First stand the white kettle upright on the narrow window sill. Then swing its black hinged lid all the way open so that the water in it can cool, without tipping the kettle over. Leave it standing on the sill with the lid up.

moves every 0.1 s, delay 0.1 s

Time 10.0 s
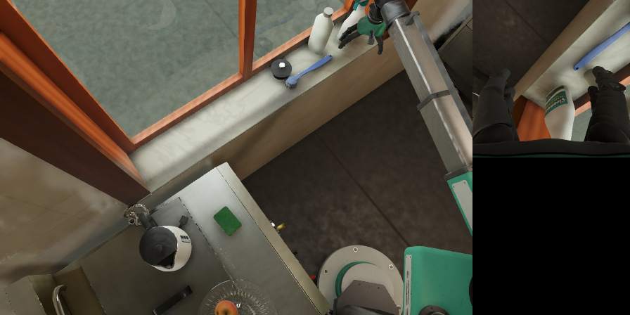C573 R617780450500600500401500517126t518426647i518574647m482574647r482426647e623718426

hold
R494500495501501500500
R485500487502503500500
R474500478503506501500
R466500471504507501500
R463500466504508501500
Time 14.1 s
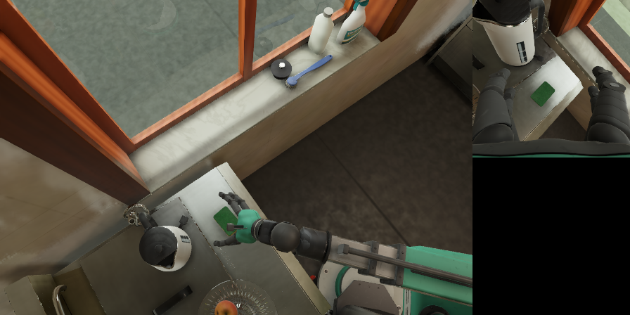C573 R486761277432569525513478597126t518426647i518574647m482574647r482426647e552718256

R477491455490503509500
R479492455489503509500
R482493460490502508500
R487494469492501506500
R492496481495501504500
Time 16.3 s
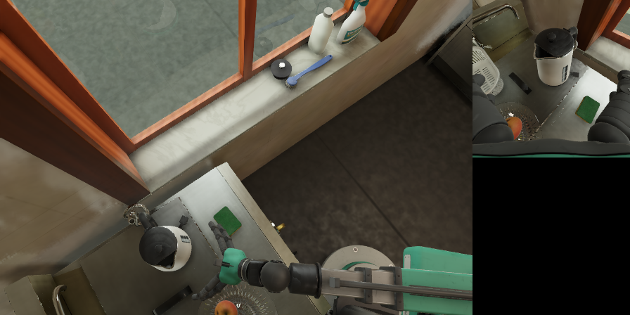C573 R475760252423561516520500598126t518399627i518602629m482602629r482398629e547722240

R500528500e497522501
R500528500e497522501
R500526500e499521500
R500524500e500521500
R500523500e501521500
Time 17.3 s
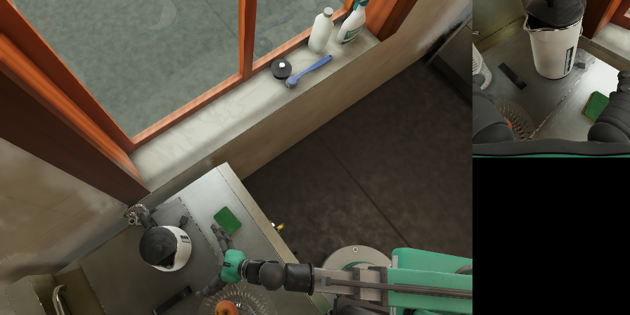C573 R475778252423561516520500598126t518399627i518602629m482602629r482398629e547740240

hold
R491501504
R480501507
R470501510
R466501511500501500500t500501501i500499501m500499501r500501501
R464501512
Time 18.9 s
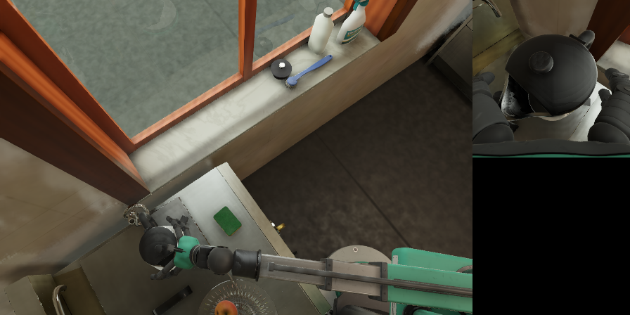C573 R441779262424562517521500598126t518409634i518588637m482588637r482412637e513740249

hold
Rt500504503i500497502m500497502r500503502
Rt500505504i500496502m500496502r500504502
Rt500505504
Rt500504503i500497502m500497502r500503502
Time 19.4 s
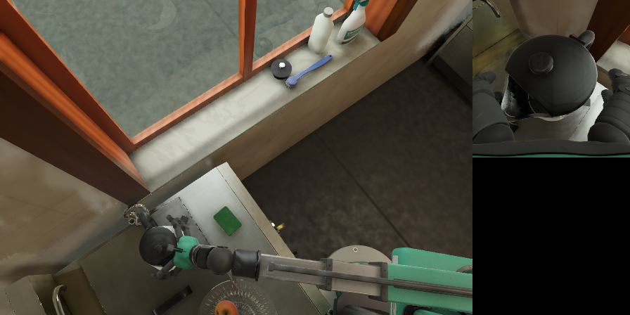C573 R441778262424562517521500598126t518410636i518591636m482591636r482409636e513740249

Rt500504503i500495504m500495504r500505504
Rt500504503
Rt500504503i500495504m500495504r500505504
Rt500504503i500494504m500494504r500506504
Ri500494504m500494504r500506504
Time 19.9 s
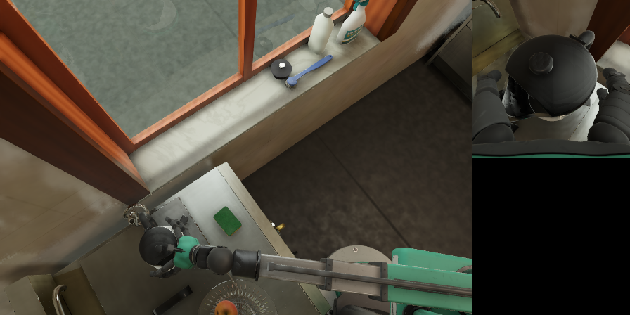C573 R441778262424562517521500598126t518417641i518585641m482585641r482415640e513740249

Rt500504502i500494504m500494504r500506504
Rt500504502i500494503m500494503r500506503
Ri500494503m500494503r500506503
Rt500502502i500494503m500494503r500506503
Rt500502502
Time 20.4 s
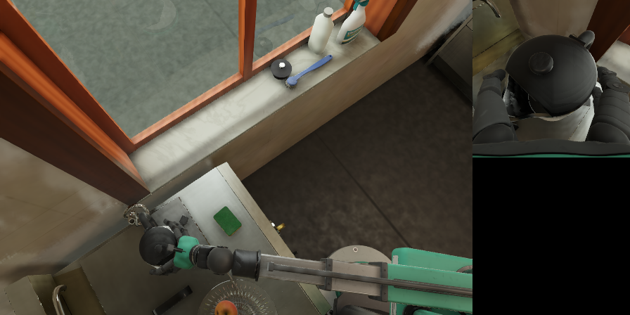C573 R441778262424562517521500598126t518421644i518576645m482576645r482424645e513740249

Rt500503502i500496501m500496501r500504501
Rt500505502i500495501m500495501r500505501
Rt500506501i500495500m500495500r500505500
Rt500505501i500495500m500495500r500505500
Rt500505500i500496500m500496500r500504500
Rt500505500i500496500m500496500r500504500
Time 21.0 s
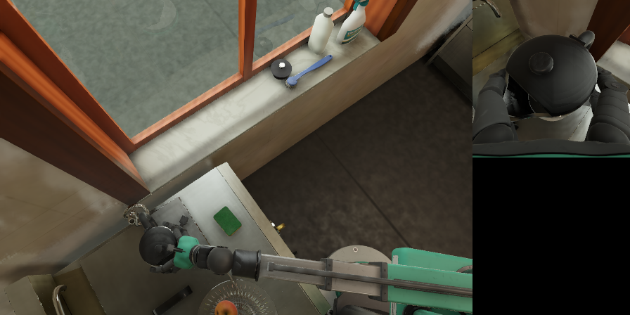C573 R441778262423562517521500598123t518429647i518568647m482568647r482432647e513740249

Ri500496500m500496500r500505500
Rt500504500i500501500m500501500r500499500
Rt500506502i500490502m500490502r500511503
Rt500520504i500468503m500467503r500533503
Rt500534503i500446498m500446498r500554498
Rt500538501i500443495m500442495r500558495
hold
Rt500537501i500444495
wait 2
R500498500
R500492500e500491500
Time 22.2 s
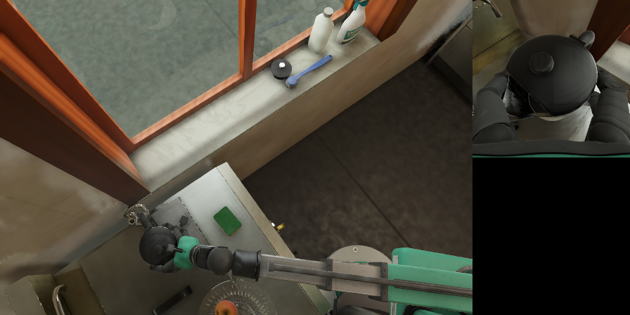C573 R441778262424562517521500598112t519435648i518564647m482564647r482436647e513740249

R500482500e500484500
R501474500e501478500
R502471500e503477499
R502477500e504482499
R502486499e501491499
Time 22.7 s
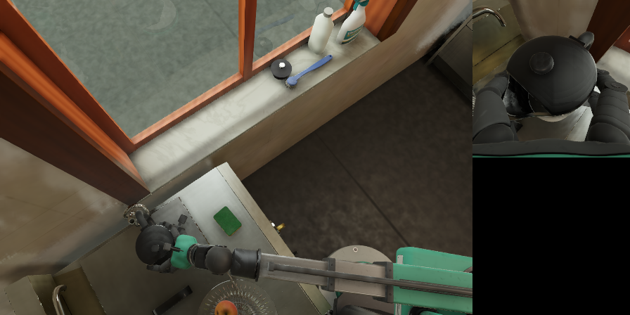C573 R441769262424563516521500598112t518435648i518564647m482564647r482436647e513731249

R502495499e501500499
Re501503499
hold
hold
R510497505501503501500
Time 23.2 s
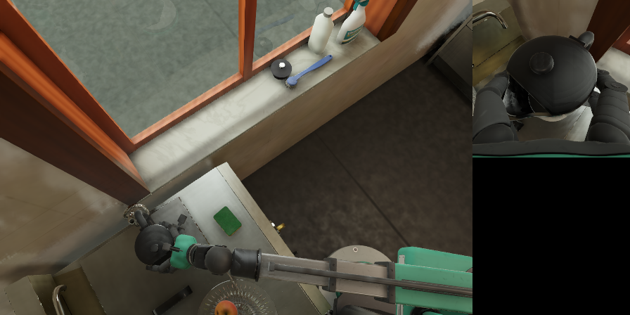C573 R441767262424563516521500598112t518435648i518564647m482564647r482436647e513729249

R519497512501505501500
R528497518501508501500
R533497523501510501500
R537497528502512501500
R540497531502513501500
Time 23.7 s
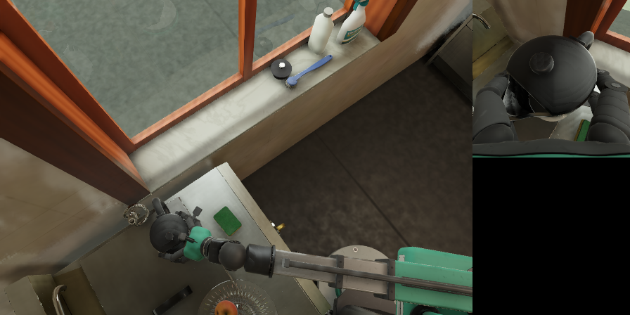C573 R453767272427563527534500594112t518435648i518564647m482564647r482436647e522729251

R540497533501514501500
R538498534501514501500
R536498536501514501500
R536497537501514501500
R534497538502514501500
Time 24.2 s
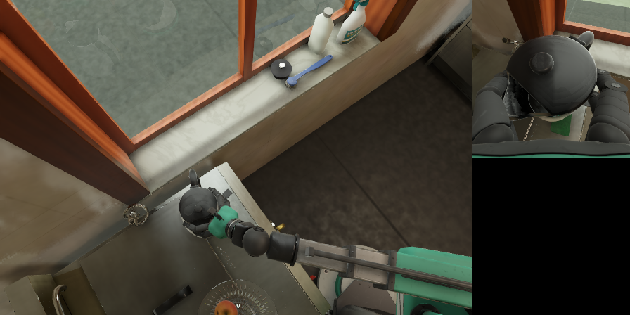C573 R474767292436563545558501582112t518435648i518564647m482564647r482436647e536729258

R532497539502514501500
R530498540502514501500
R529498542502515500500
R526497542501515500500
R524497543501515500500
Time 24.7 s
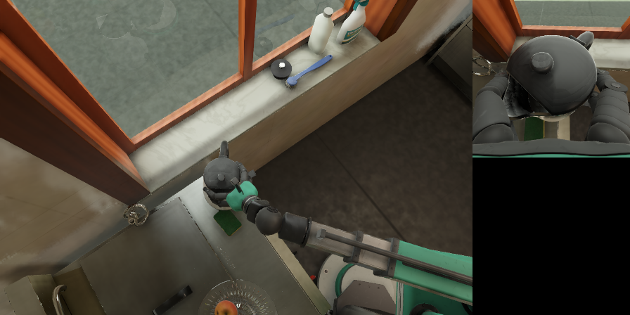C573 R490768316451562561578500563112t518435648i518564647m482564647r482436647e544729269

R522497545501516500500
R519497546502516500500
R515497547502516500500
R512497548502516500500
R508497549502517500500
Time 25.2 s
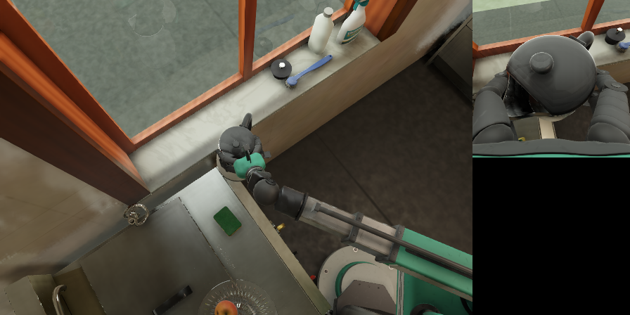C573 R501767346473563573594501534112t518435648i518564647m482564647r482436647e540729290

R505497549502517500500
R500497550502517500500
R495497548501517500500
R490497544501516500500
R488497538502515500500
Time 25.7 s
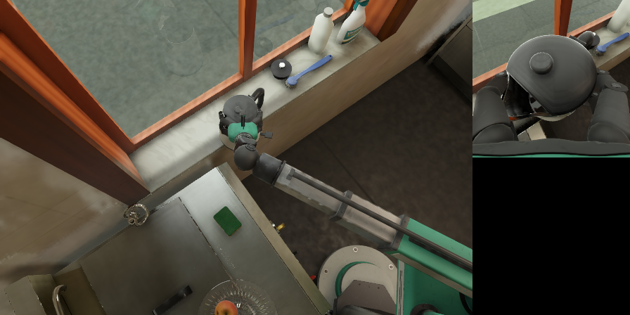C573 R501768371496563578600501505112t518435648i518564647m482564647r482436647e528729309

R488497531501512499500
R489497524501509499500
R489497518501508500500
R489496516501507500500
R489497516502506499500
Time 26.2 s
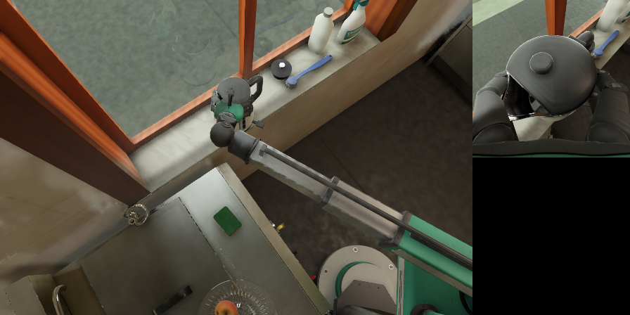C573 R494768387512563577599501484112t518435648i518564647m482564647r482436647e510729325

R491497513501506499500
R495496507501503499500
R499496501
hold
R500497498501500499500
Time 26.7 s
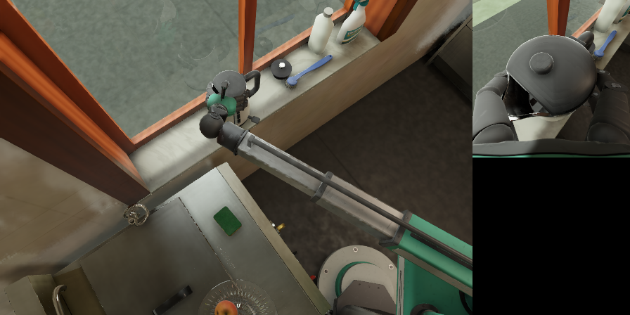C573 R491767392517563576597501478112t518435648i518564647m482564647r482436647e502729332

hold
R500498498
R501502498501500499500e499507498
R501510498e499514498
R500516498e499519498
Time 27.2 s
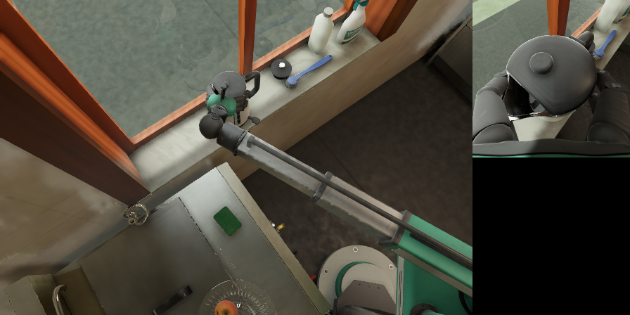C573 R491769392517562576597500478112t518435648i518564647m482564647r482436647e502729332

R500516499e499520498
R501511499e499516498
R501503498e500508500
Re501502501
hold
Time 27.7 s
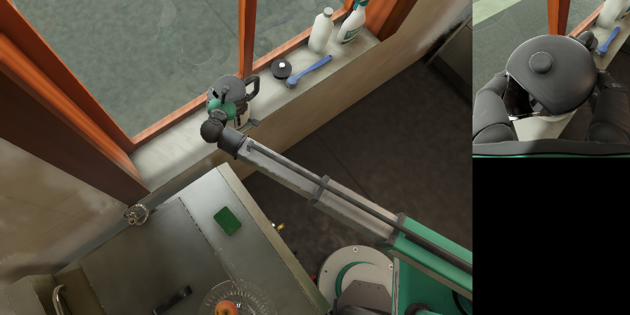C573 R491775392517562577598500478112t519435648i518564647m482564647r482436647e502737332

hold
hold
R500503498499501500500t500525502i500459500m500459500r500541500
Rt500507501i500488502m500488502r500512502
Rt500499500i500501500m500501500r500499500
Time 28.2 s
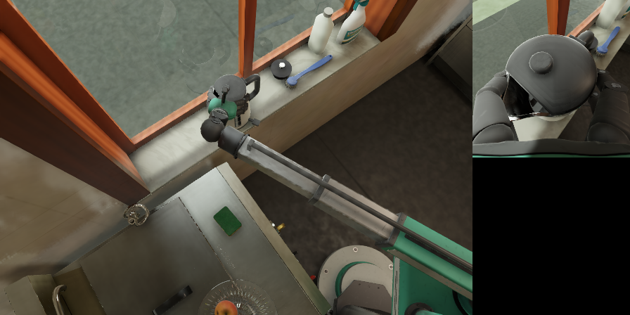C573 R491775392518562577598500478113t519435647i518564647m482564647r482435647e502737332

Rt500498500i500502500m500502500r500498500
Rt500497501i500503501m500503501r500497501
R499502498t500496501i500503501m500504501r500496501
Rt499489497i500513496m500513496r500488497
Rt499482491i500519491m500518492r500483492
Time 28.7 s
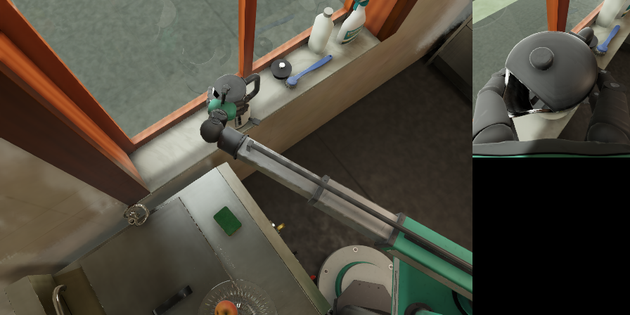C573 R491776392518562576597500477125t519428647i518569648m482569648r482430647e501738332

Rt499480487i500516492
Rt500489492m500510494
Rt500498498
Rt500504503i500501499
hold
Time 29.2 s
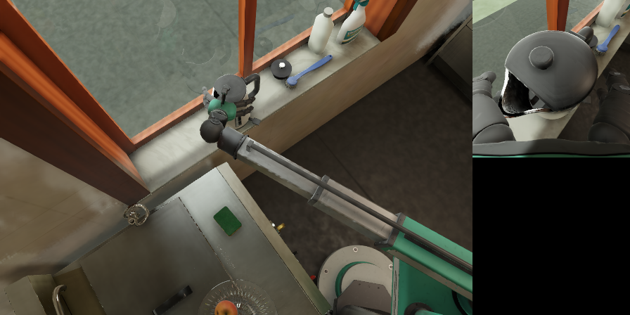C573 R491776392518562576597500477126t518410637i518586639m482586639r482414639e501738332

hold
hold
Rt500501500
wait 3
R500499500
R500494500e501494500
R500486500e501485500
R500478500e501480499
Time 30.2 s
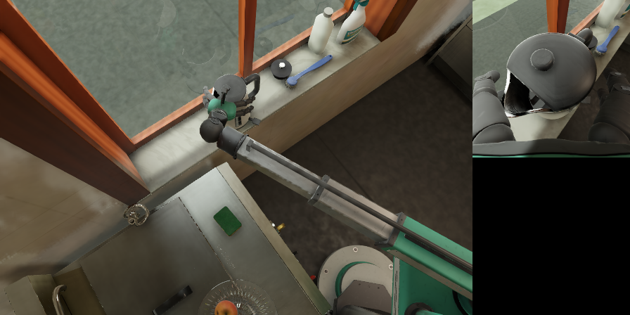C573 R491773392518562576597500477126t518414639i518586639m482587639r482414639e501735332

R500475500e501478499
R500476500e501478499
R500482500e502480501
R500490500e502489501
hold
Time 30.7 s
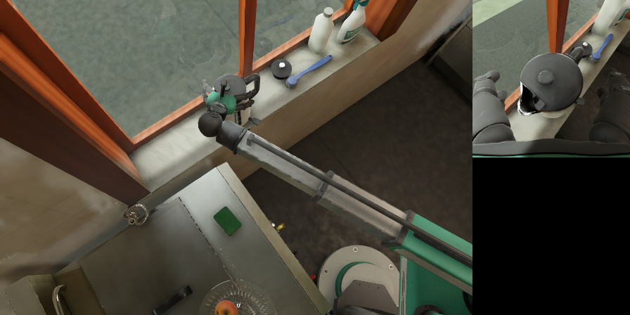C573 R491762392518562576597500477126t518414639i518586639m482587639r482414639e501724332

hold
hold
hold
R500499500501495500500
R501497500502490500500
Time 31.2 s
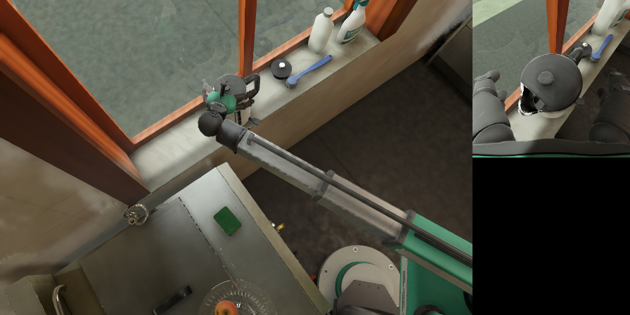C573 R491763392517562576598500478126t518414639i518586639m482587639r482414639e501724332

R502495500503487500500
R501494501504484500500t500502502i500497502m500497502r500502502
R501494501504482500500t500504502i500493504m500493504r500508504
R502494500504482500500t500503502i500496502m500497502r500504502
R502494500504482500500t500505503i500495503m500496503r500507504
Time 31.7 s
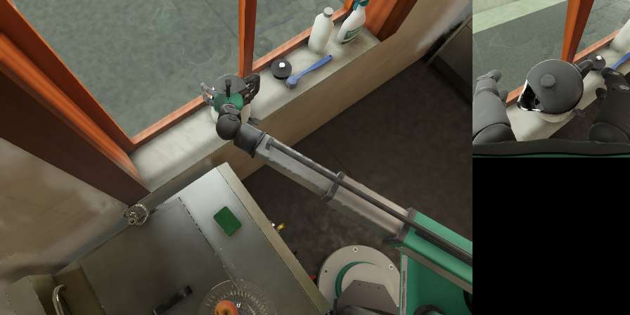C573 R491760392494557582600500507126t518416641i518583641m482583641r482417642e514724329

R501494501504482501500t500507505i500492505m500493505r500507505
R501494501504482501500t500510505i500491505m500490505r500509504
R501494501503482501500t500505502i500491504m500489504r500509504
R502494501503481502500t500500499i500498501m500496502r500504501
R502494502503481502500t500506500i500493500m500493500r500507500
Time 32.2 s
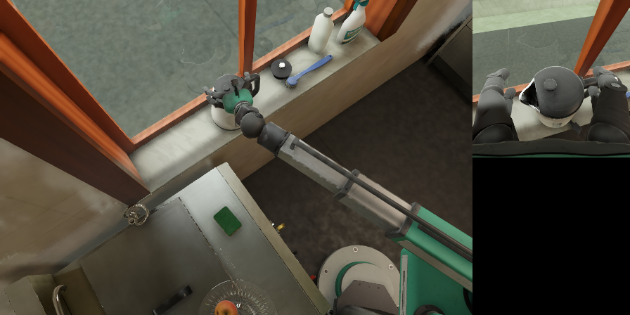C573 R491756392465552578591500541126t518426646i518573647m482572646r482428647e531724329

R502495502503482502500t500508501i500488500m500488500r500511500
R501495502502482502500t500510502i500488500r500511500
R501495502502481502500t500511501i500489500m500489500r500511500
R501496502502481501500t500509501i500489500m500489500r500511500
R501496502502482501500t500508500i500488500m500489500r500511500
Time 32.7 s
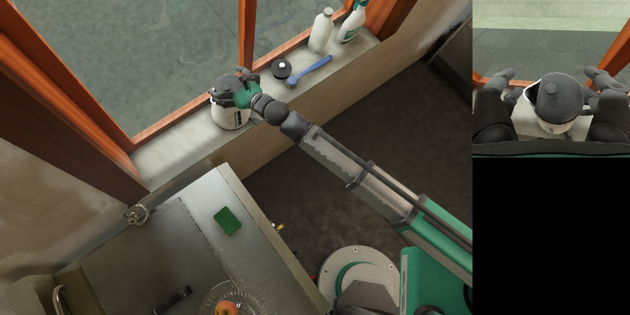C573 R491753393438547563571500570105t518438647i518559647m482558647r482442647e546724337

R501496502501482502500t500506500i500488500m500489500r500511500
R501496502501481502500t500507500i500490500m500490500r500510500
R501497502501481502500t500508500i500493500
R500497502501481501500t500509500i500490500m500490500r500510500
R500497502501481501500t500509500m500492500
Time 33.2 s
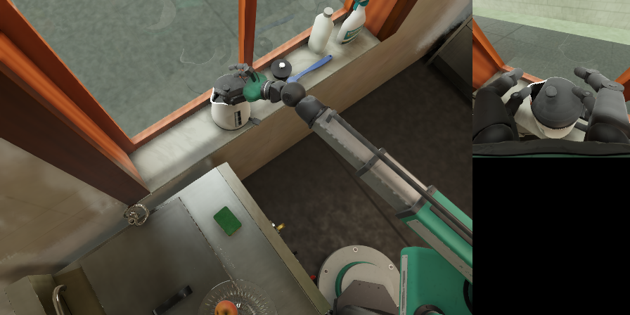C573 R491751394419544539543500590078t518449647i518544647m482544647r482456647e557724350

R500497502500481502500t500509500i500488500m500488500r500512500
R499497502500481502500t500509500i500488500m500488500r500512500
R500498503501481501500t500510500i500489500m500489500r500511500
R500499502500481501500t500512500i500495500m500495500r500506500
R500499503500481501500t500512500i500497500m500496500r500504500
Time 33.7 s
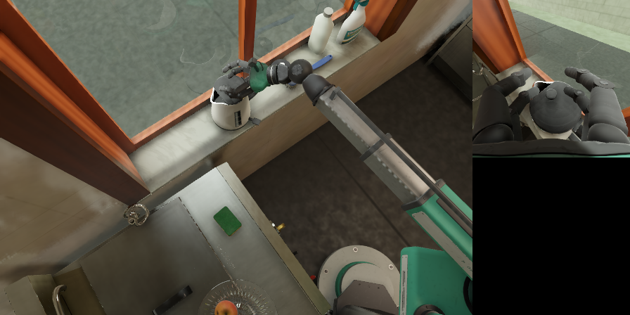C573 R491750394409541508509500600049t518464647i518528647m482528647r482472647e562724368

R499500503500481500500t500508498i500487497m500487497r500513497
R500500503500482500500t500503500i500498500m500498500r500501500
R500500503500482500500t500501500m500501500r500499500
R499500502500481500500i500505501
R499500503500481500500t500501500
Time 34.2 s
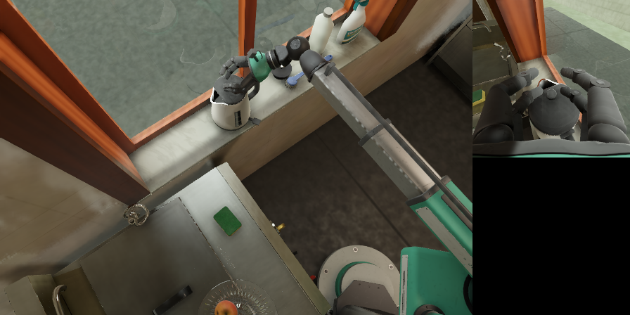C573 R490749394412541476473500596035t518473647i518524646m482524646r482476647e560724387

R499500503499482500500
R499500503499483500500
R499501502500485500500
R499501501500489500500
R499500500500494500500
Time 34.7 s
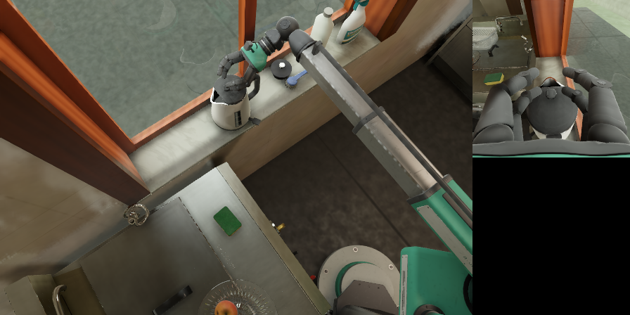C573 R490750395424541449445500583036t518474647i518526647m482526646r482474647e552724405

hold
R500500500
hold
R500502500500500499500
R498508499502500497500
R496513497504500494500
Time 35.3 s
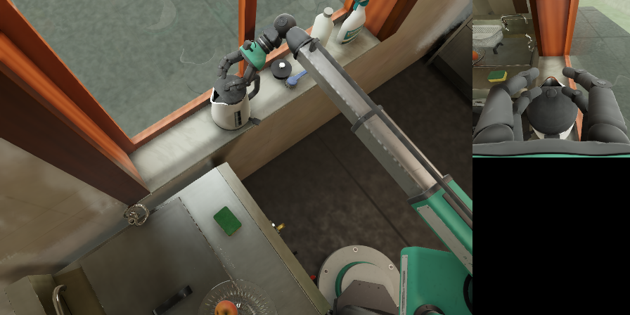C573 R490750395426542447442500581036t518474647i518526647m482526646r482474647e550724407

R495514497504500493500
R496513498504500494500
R497511498504501495500
R498509498503501496500
R499505499
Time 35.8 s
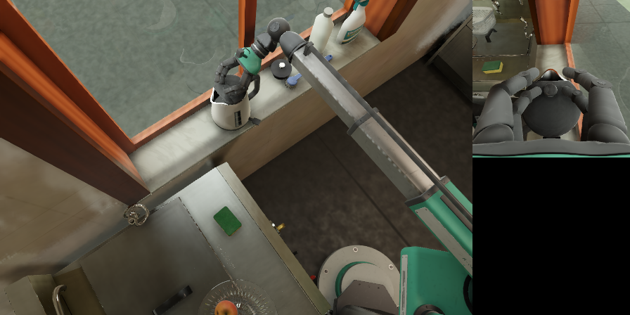C573 R488757393431554451442500582036t518474647i518526647m482526646r482474647e546724404

R499502500501500499500
R500501500
Rt500504500i500496500m500496500r500504500
Rt500505500i500495500m500495500r500505500
Rt500505500i500495500r500505500
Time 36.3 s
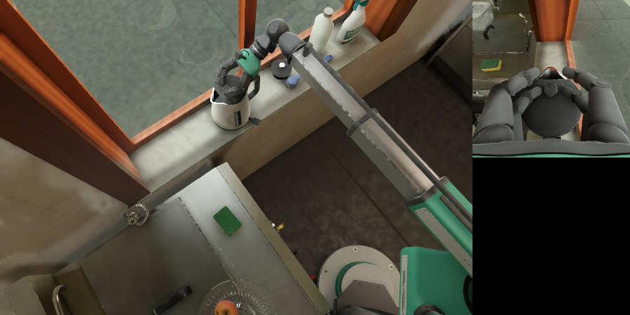C573 R488758393432555452442500582033t518476647i518524647m482525647r482476647e545724403

Rt500505500i500495500m500495500r500505500
Rt500505500i500495500m500495500r500505500
Rt500505500i500495500m500495500r500505500
Rt500505500i500495500m500495500r500505500
Rt500505500i500495500m500495500r500501500
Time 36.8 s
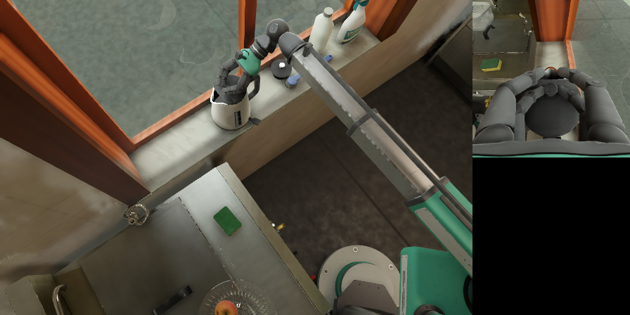C573 R488758393432555452442500582018t518483647i518517647m482517647r482482647e545724403

Rt500505500i500495500m500495500
Rt500505500i500495500m500499500
Rt500505500i500495500
Rt500505500i500495500m500501500
Rt500505500i500495500
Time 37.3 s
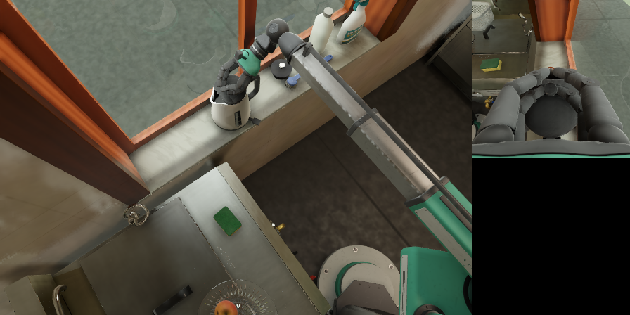C573 R488758393432555452442500582003t518491647i518510647m482515647r482482647e545724403

Rt500504500i500495500
Rt500506496i500490495m500488495r500512495
Rt500516490i500476485m500473486r500527487
R500499500499500501500t500511494i500483491m500481492r500520492
R503492502497500504500t500503498i500495497m500493497r500508497
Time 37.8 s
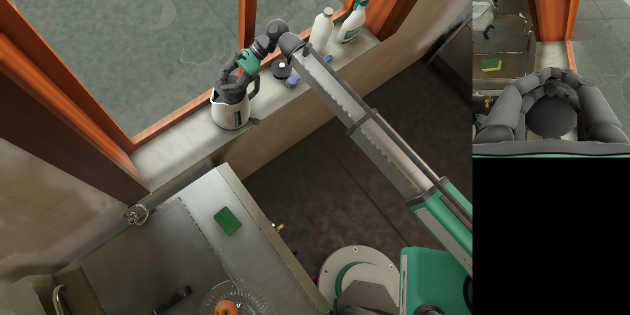C573 R488758393432555452442500582000t518495645i518505645m482512646r482485646e545724403

R506486504496500506500t500500499i500499499m500497499r500504499
R509484506496500507500t500500499i500499499
R510484507495500507500i500499499
R511485508495499507500
R513487509496499506500
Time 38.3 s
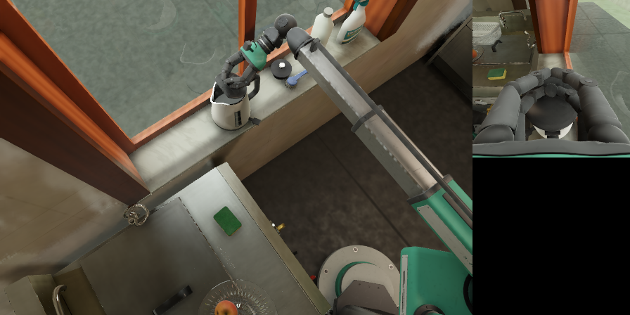C573 R492750396426541447442501582000t518493645i518507646m482514646r482483646e552724408

R514488510497500506500i500498499
R515490510497500505500
R515492510498500504500
R515494510498500503500
R515496510t500502500i500497499
